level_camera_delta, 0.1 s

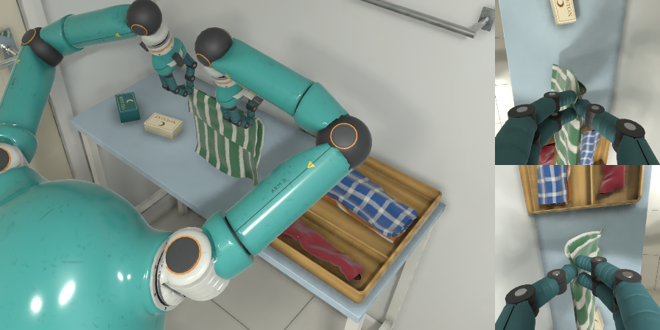R 5 687 900, 27 91 30, -60 41 -69, 0, tips 0 -10 146, 12 5 147, -12 6 147. L -141 688 1024, 28 91 32, 60 -42 68, 0, tips 0 6 146, 12 -9 147, -12 -8 147. Base. Camera 966, 1 68 73, 100 -1 0

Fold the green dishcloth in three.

R500500500500500500501t500515493i500489495m500488495 L500500500t500485492i500510496m500513495 B500500500
